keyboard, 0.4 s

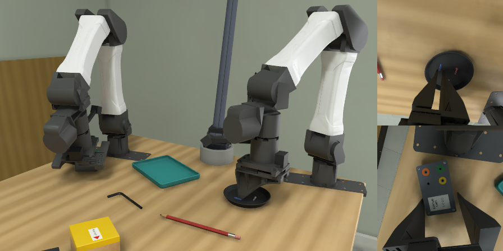R -272 356 891, -3 94 35, 100 2 4, 75. L 127 356 710, 1 100 -2, 55 1 84, 11. Camera 1178, 0 27 96, 100 -2 0

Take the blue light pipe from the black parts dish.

R> f5 s1
